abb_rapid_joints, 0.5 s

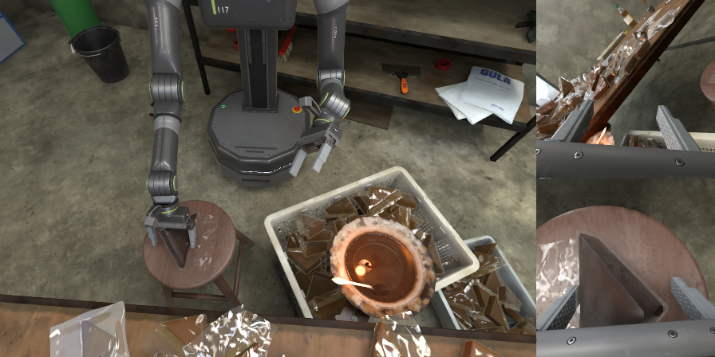R joints 42 2 39 2 -50 9, 715 -191 468, 48 1 -88, 0 -100 -1, 110. L joints 6 8 113 35 -40 -72, 597 185 730, 92 -37 -13, -33 -56 -76, 77. Torso joints 477. Camera 996 133 1324, -52 -5 -85, -7 100 -1
T_ROB_R: MoveAbsJ [41.5,2.4,38.7,1.7,-50.2,8.6], vmax, fine, tool0;
T_ROB_R: g_MoveTo 110.0;
T_ROB_L: MoveAbsJ [6.5,7.9,113.3,35.1,-40.0,-72.4], vmax, fine, tool0;
T_ROB_L: g_MoveTo 77.0;
Set_torso [476.5];

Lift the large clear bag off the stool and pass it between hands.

T_ROB_R: MoveAbsJ [42.3,2.4,36.1,1.4,-48.7,8.6], vmax, fine, tool0;
T_ROB_R: g_MoveTo 88.0;
T_ROB_L: MoveAbsJ [6.6,7.9,113.1,35.1,-40.0,-72.4], vmax, fine, tool0;
